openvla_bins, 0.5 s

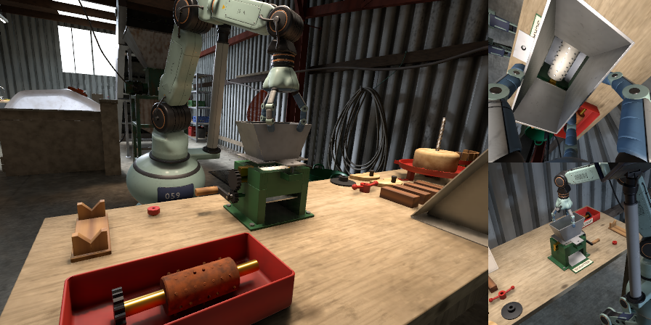R 94 -101 688, -4 98 20, 49 20 -85, 110, tips 0 -78 146, 49 30 148, -44 30 147. Base. Camera 314, 5 -97 -22

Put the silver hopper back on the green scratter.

127 138 130 128 128 128 169 128 128 128 128 128 128 128 128 128 128 128 128
